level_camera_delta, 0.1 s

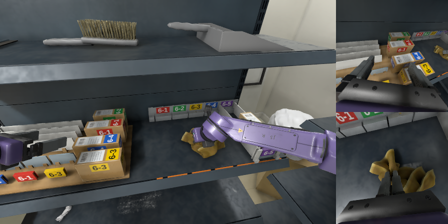R 130 464 473, -10 81 57, 98 0 17, 9. L -355 321 326, 22 52 83, 97 0 -26, 94. Base. Head 0 34. Camera 1398, 0 57 82, 100 0 0

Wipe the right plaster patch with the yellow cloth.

R546501501499500500496 L500500500 B500500500
